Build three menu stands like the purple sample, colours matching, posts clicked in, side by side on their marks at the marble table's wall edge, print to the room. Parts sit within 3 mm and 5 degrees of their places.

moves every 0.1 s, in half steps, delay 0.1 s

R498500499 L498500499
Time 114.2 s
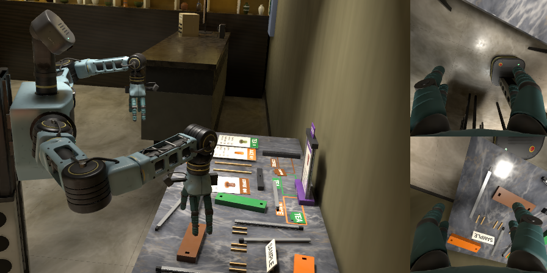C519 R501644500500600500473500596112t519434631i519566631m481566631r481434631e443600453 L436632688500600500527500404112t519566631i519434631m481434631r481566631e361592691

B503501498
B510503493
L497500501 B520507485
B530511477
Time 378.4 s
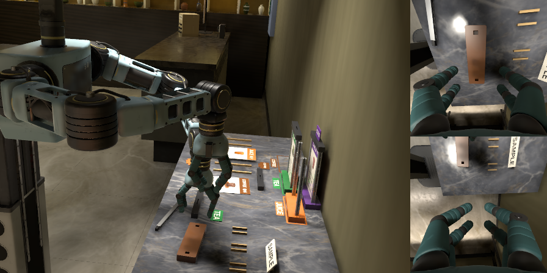C519 R509613487504600500599496487020t518482631i519518631m481518631r481482631e450559436 L501662539498600498598501480070t518543631i519457631m481457631r481543631e475584609

L488528500505498496500
L493516501
hold
hold
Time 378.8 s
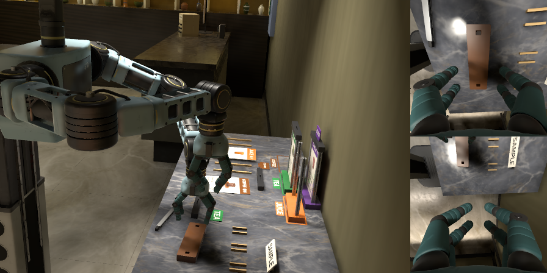C519 R509613487504600500599496487020t518482631i519518631m481518631r481482631e450559436 L500666539500600500598500481070t518543631i519457631m481457631r481543631e475586607

hold
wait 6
L499528502
L498558503
L497584505
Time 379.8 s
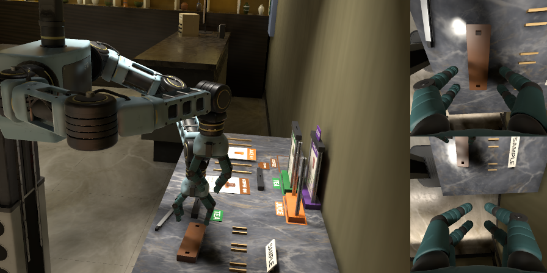C519 R509613487504600500599496487020t518482631i519518631m481518631r481482631e450559436 L500669539500600500598500481070t518543631i519457631m481457631r481543631e474587606

L498592508
L497584505500498500500
L497572505
L496550503
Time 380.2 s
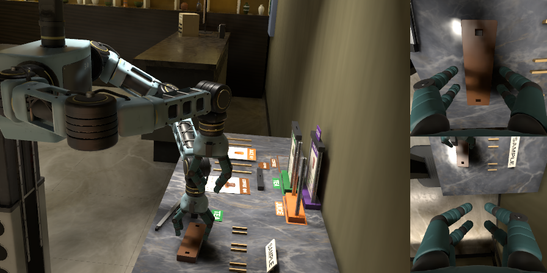C519 R509613487504600500599496487020t518482631i519518631m481518631r481482631e450559436 L500683540499600500598501482070t518543631i519457631m481457631r481543631e472594602

L496534503
hold
hold
hold
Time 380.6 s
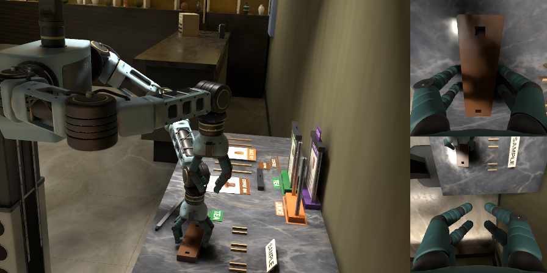C519 R509613487504600500599496487020t518482631i519518631m481518631r481482631e450559436 L500687540500600500598500482070t518543631i519457631m481457631r481543631e470596601

Lt500493500i500506500m500506500r500494500
Lt500487500i500512500m500512500r500487500
Lt500487500i500512500m500512500
Lt500499500i500501500m500501500r500499500
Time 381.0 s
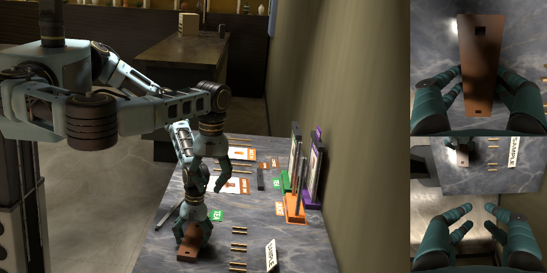C519 R509613487504600500599496487020t518482631i519518631m481518631r481482631e450559436 L500688540500600500598500482054t518535631i519464631m481464631r481535631e470596601

Lt500491499i500514498m500514498r500487498
Lt500481495i500530492m500530492r500471492
L499498502t500473492i500540486m500540486r500461486
L499488502
L499476502
L497454501
